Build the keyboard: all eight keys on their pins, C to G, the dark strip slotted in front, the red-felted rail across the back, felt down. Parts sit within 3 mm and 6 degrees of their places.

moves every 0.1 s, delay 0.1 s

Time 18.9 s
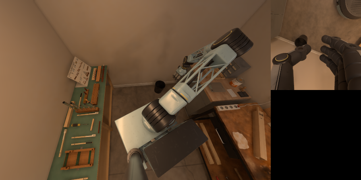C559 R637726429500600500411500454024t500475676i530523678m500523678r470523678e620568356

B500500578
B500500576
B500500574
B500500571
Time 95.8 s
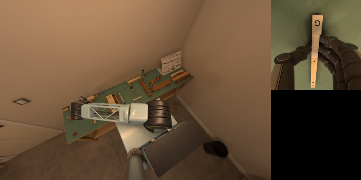C559 R354800355505600502592495538016t500477676i530517678m500516679r470516678e411647301

Rt500520492i500492497m500491497r500490497
Ri500491497m500491497
R500498500
R501492500500499500500r500489496
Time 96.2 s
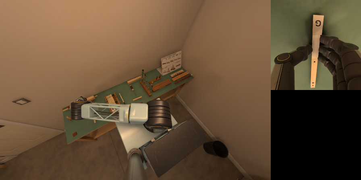C559 R354800355505600502592495538013t500480675i530517678m500517678r470516678e411647301

R502485500500496500500
R507483501499490500500
R512484502499484500500
R515486504499481500500
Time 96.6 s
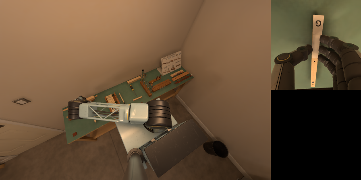C559 R356794356504600502588495548013t500480675i530517678m500517678r470516678e410638301

R515486503499481500500
R515487503498481500500
R515488503499481500500
R516489503499481500500
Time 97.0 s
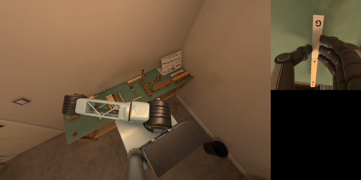C559 R363789357503600501570497571013t500480675i530517678m500517678r470516678e410626306

R517489502499481500500e502478511
R517489503499481500500e503478512
R517490503499481500500e504479515
R518491504499482500500e505480517
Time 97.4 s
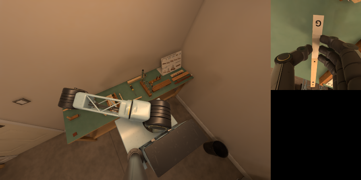C559 R370784358502600501547498588013t500480675i530517678m500517678r470516678e411617311

R518490504499482500500e505481517
R518492503499481500500
R517492503499481500500
R519493504499481500500
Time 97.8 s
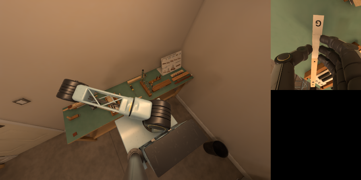C559 R377781359501600501520499598013t500480675i530517678m500517678r470516678e414609319

R519493504499481500500
R519494503499481500500
R519494503499481500500
R519495504499481500500
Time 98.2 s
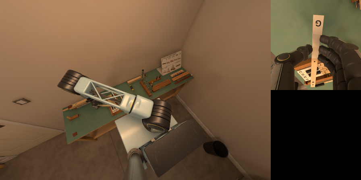C559 R385778361500600500491500600013t500480675i530517678m500517678r470516678e418602329

R519495504499481501500
R520496503499481501500
R519497504500482501500
R519497504500482500500
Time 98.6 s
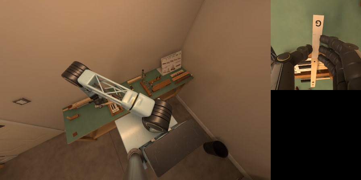C559 R394777362499600499463500593013t500480675i530517678m500517678r470516678e423597339

R519498503499481500500
R520498504499481501500
R520498504500481501500
R520498504500481501500
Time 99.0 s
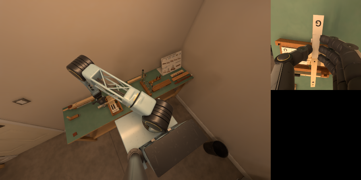C559 R402776364498600499439500579013t500480675i530517678m500517678r470516678e429595348

R518498503500481501500
R520499504500481501500
R520500503500481501500
R520501503500482501500
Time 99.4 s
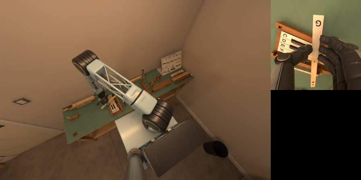C559 R410775365497600498418498558013t500480675i530517678m500517678r470516678e434593356

R520501503501482500500
R519501504501481501500
R519501503500481501500
R520502504500481501500
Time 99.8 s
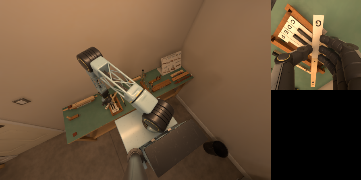C559 R419776367496600498405497532013t500480675i530517678m500517678r470516678e439592362

R520503504501481501500
R519503504501481501500
R519503504501481501500
R520504504501481501500
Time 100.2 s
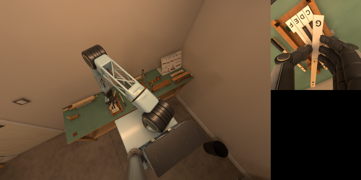C559 R427777368495600498400495504013t500480675i530517678m500517678r470516678e443593367

R519504503501482501500
R518505503501482501500
R518506503501481501500
R519506503501481501500
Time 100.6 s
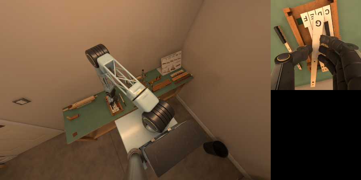C559 R435779370494600497403494476013t500480675i530517678m500517678r470516678e446595371

R517506504501482501500
R512510503500488501500
R506512501500495501500
R502509500
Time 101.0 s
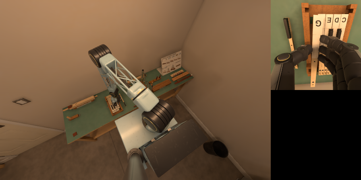C559 R441783371493600496411492455013t500480675i530517678m500517678r470516678e448599373

R500503500501499500500
hold
R500499500
hold
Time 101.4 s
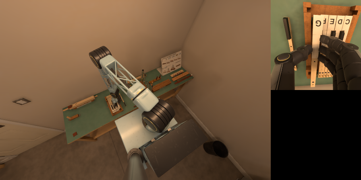C559 R442785371493600497412492454013t500480675i530517678m500517678r470516678e447600373

hold
R500501499
R501503499501499500500
R502505499501498500500
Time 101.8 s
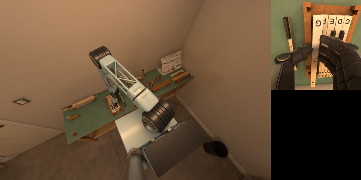C559 R441785371493600497412493454013t500480675i530517678m500517678r470516678e446601372

R501505499501498500500
R500504499
R500504500
R500505500
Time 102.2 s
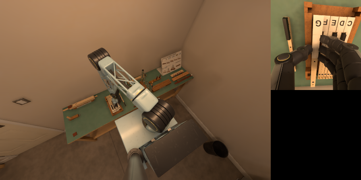C559 R442787370493600498413493452013t500480675i530517678m500517678r470516678e444603371

R501505500t500517493m500490496
R501504500
R500504500
R500505499
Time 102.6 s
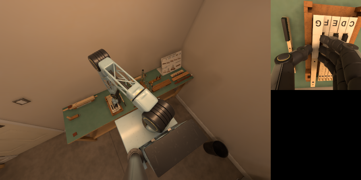C559 R442789370493600498413493452013t500480675i530517678m500517678r470516678e444605371

R500505500
R500504500
hold
hold
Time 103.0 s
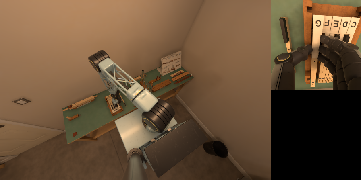C559 R442791370493600498413493452013t500480675i530517678m500517678r470516678e444607371

Rt500515494i500492497m500491497r500490496
R500499500t500507498i500496499m500496499r500495499
Rt500499500i500501500m500501500r500501500
hold
Ri500501500
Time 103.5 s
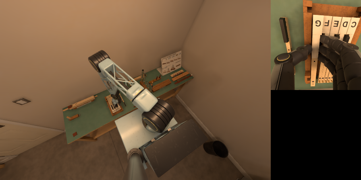C559 R442791370493600498413493452017t500478676i530518678m500518678r470518679e444606371

Rt500500499i500501500m500501500r500501500
Rt500499500i500502500m500502500r500502500
Rt500497500i500503500m500504500r500504500
Rt500497500m500503500r500503500
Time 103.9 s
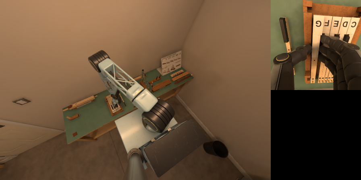C559 R442791370493600498413493452019t500477675i530520678m500520678r470519679e443606371

Rt500498500i500503500m500503500r500504500
R501499500t500501500i500501500m500500499r500501500
R503492500m500499500
R508485501i500499500m500499500
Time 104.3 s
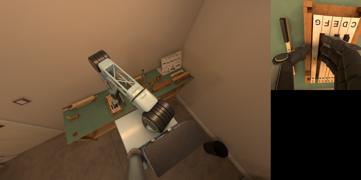C559 R442790370493600498413493452022t500476675i530522678m500521678r470522679e444605371

R523484502
R540489504499499499500
R548501505499499498500
R546513504
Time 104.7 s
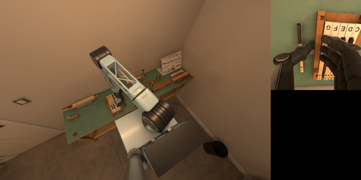C559 R457786372494600498413494451021t500477675i530521678m500521678r470522679e449602375

R530518502500500499500
R513517501
R504511500
R501504500
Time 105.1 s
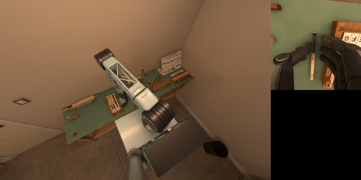C559 R465793372495600497413494451021t500477675i530521678m500521678r470522679e450609378

hold
hold
R500507500500501499500
R501514499500502499500t500501500i500499500m500498500r500497499
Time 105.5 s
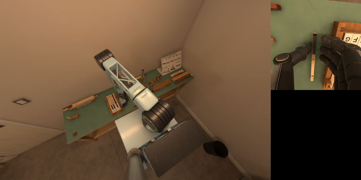C559 R465794372496600498413495451021t500477675i530521678m500521678r470522679e450610378

R501514499500502500500t500504500i500495500m500495500r500494499
R501510500
R501505500t500504500i500495500m500495500r500495500
Rt500504500i500495500m500495500r500496500
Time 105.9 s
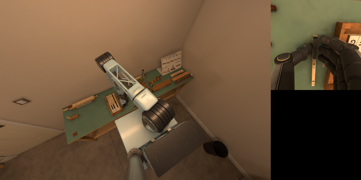C559 R465798372496600498412495453013t500480675i530517678m500516678r470516678e449615378

R500500500t500504500i500495500m500495500r500496500
Rt500504500i500495500m500495500r500495500
Rt500499500i500495500m500499500
Rt500503499i500498499m500498499r500499499
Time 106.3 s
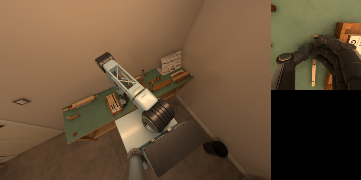C559 R465798372496600498412495453008t500482676i530513679m500513679r470513678e449615378

Rt500510496i500496498m500495498r500496498
Rt500518492i500493496m500492496r500493496
Rt500519491i500491496m500491496r500492496
Rt500518492m500490496r500491496
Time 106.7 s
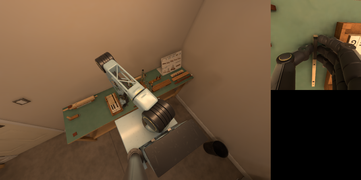C559 R466798372496600498412495453005t500484675i530512678m500512678r470512677e449615378

R500498500r500491497
R499491500
R497481500
R488468498
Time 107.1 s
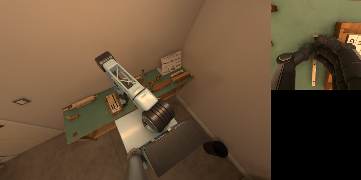C559 R465794372496600498412495453005t500484675i530512678m500512678r470512678e449611377

R479459495500501501500
R468461494499501501500
R461470492499501501500
R455487492
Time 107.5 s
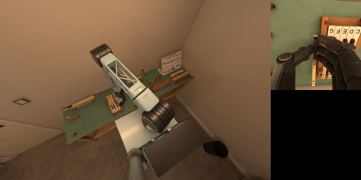C559 R452779370494600497411494454005t500484675i530512678m500512678r470512678e448594373

R454501491
R468511493499501500500
R486514497
R498510500500500501500
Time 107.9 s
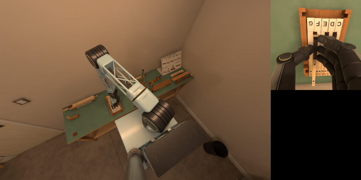C559 R439782367495600496411494455005t500484675i530512678m500512678r470512678e445597369

hold
hold
hold
hold
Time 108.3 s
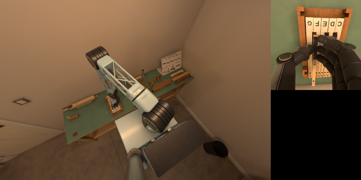C559 R439783367494600497411493455005t500484675i530512678m500512678r470512678e444598369

R501502500501499501500
R501504500501498501500
R500505499
R500504500
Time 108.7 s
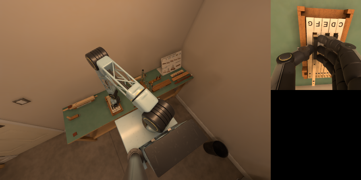C559 R439784367493600497412493453005t500484675i530512678m500512678r470512678e443599368

R500504500
R500505500
R500505500
R501505501
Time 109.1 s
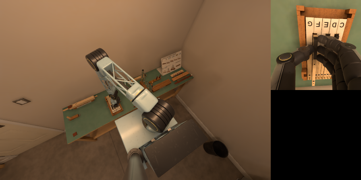C559 R439786367493600497412493453005t500484675i530512678m500512678r470512678e442602368

R500504501
R500504500
R500504500
R501505500
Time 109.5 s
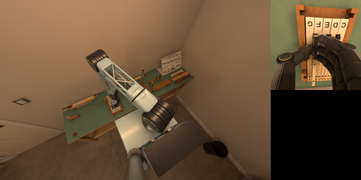C559 R439788367493600497412493453005t500484675i530512678m500512678r470512678e442604369

R501505500
R500504500t500516493r500490495
R500502500
hold
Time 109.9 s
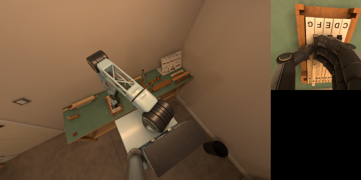C559 R439790367493600497412493453005t500484675i530512678m500512678r470512677e442605369

hold
Rt500513495i500493497m500492497r500493497
R500499500t500504498i500498499m500497499r500497499
Rt500499500i500501500m500501500r500501500
hold
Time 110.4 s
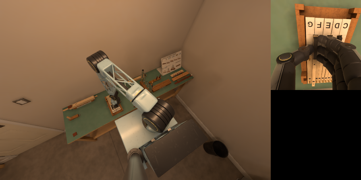C559 R439790367493600497412493453006t500483675i530513678m500512678r470513677e442605369

Ri500501500m500501500r500501500
Rt500499500i500501500m500501500r500501500
Ri500501500
Rt500496500i500504500m500504500r500504500
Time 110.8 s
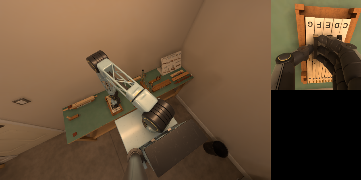C559 R439790367493600497412493453009t500482675i530514678m500514678r470514678e442605369

Ri500505500m500505500r500505500
Ri500505500m500505500r500505500
Rm500504500
Ri500502500
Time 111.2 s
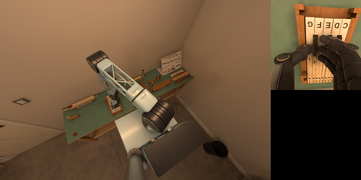C559 R439790367493600497412493453017t500478675i530519678m500519678r470519678e442605368

hold
hold
R501492500500498500500t500498500i500502500m500501500r500502500
R504484500500496500500
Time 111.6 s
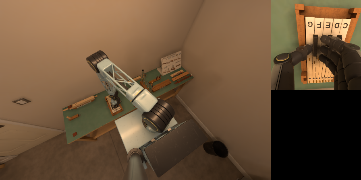C559 R439789367493600497412493452020t500478675i530520678m500521678r470520678e442604368

R513481500501491500500i500501500
R523484501501485500500
R529489501501482499500
R532493502501482499500
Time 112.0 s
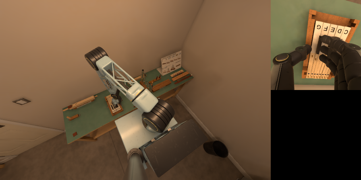C559 R448782367494600498423494436022t500476675i530521678m500521678r470522678e443597368

R532495501501482499500e503498502
R532496502500482499500e502500502
R533497502500482499500e498503498
R532498501501482499500e494504495
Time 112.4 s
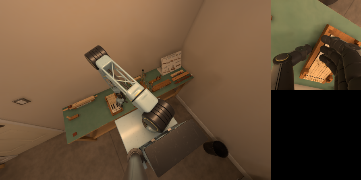C559 R461780368496600497444495418022t500476675i530521678m500521678r470522678e443597367

R533499501501482499500e494509495
R532500502500482499500e492510494
R533501502500482499500e490512493
R532501502501482500500
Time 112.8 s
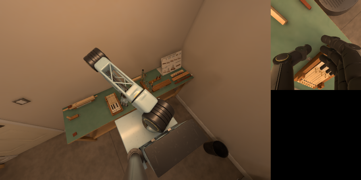C559 R475780369497600496468496405022t500476675i530521678m500521678r470522678e440601365

R533502501501482500500
R532503501500482499500
R532503502500482499500
R532504502500482499500
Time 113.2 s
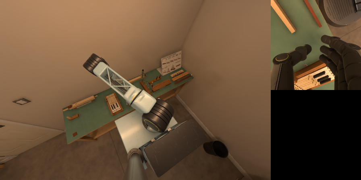C559 R489781369499600496495496400022t500476675i530521678m500521678r470522678e436610363

R532505501500482500500
R532507501500482500500
R532509502500482499500
R530511502500482499500
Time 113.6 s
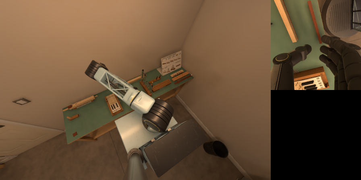C559 R503784370501600495523495403022t500476675i530521678m500521678r470522678e434623361

R527515501500482500500
R523519501500484500500
R514520501500489500500
R505518500501495500500
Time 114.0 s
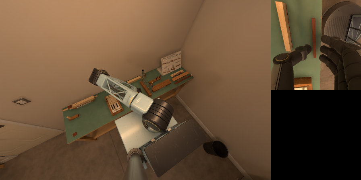C559 R513791370502600495544494411022t500476675i530521678m500521678r470522678e433638359

R501510500
R500503500
hold
hold
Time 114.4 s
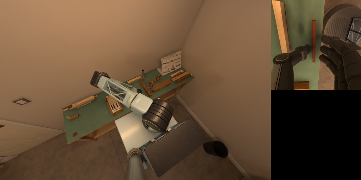C559 R513794370502600496545495411022t500476675i530521678m500521678r470522678e433641358

R500506501500498500500
R501513502t500501500i500498500m500498500r500499500
R501514502t500504500i500495500m500495500r500496500
R500510501500499500500m500495500
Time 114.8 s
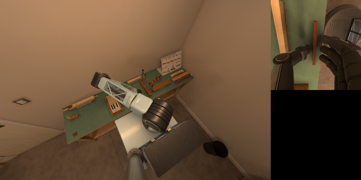C559 R513798371502600496547495412019t500477675i530520678m500520678r470521678e434645358

R500505500i500495500m500495500r500496500
Rt500504500i500495500m500495500r500496500
Ri500495500m500495500r500496500
Rt500504501i500495500m500495500r500496501
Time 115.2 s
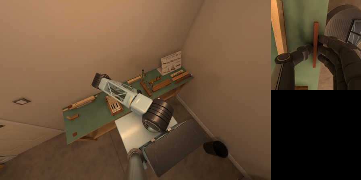C559 R513800371502600496548495412009t500481675i530514678m500514678r470516678e434646358

Rt500504501i500495500m500494500r500496501
Rt500499500i500498500m500499500r500495500
Ri500500499m500500499r500494499
Rt500503499i500498499m500497499r500498499
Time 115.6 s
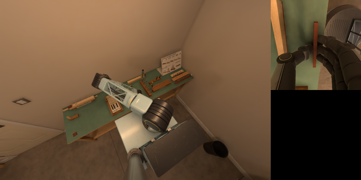C559 R513799371502600496548495412008t500481676i530512678m500512679r470512679e434646358

Rt500511496i500495498m500493497r500497498
Rt500518493i500491497m500490496r500495497
R500498500t500522491i500489496m500488495r500491496
R498491499
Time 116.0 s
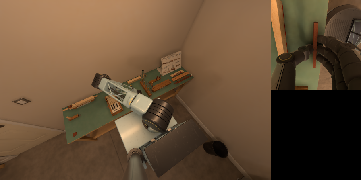C559 R513799371502600496548495412004t500483676i530511678m500511678r470512678e434646358

R494483498t500520491r500490496
R482475493
R469470488499501499500
R460471485
